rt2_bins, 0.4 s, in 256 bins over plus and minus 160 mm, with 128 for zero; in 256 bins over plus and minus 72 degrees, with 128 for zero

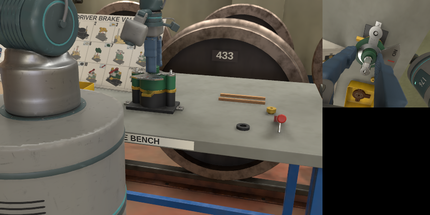R 444 -200 987, 0 0 -100, -97 23 0, 50. Camera -670 -273 1251, 94 3 -33, 4 -100 1

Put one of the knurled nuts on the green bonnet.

0 126 128 163 128 127 128 112
